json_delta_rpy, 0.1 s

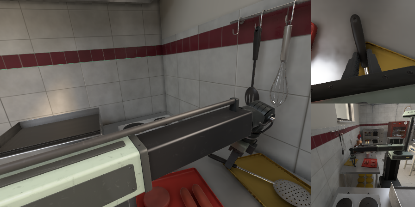R 211 -788 27, 30 13 -94, 40 -92 0, 21. Camera -190 -343 471, 90 -32 -28, -36 -93 -9

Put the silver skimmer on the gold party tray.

{"arm": {"grip": 0.36}}
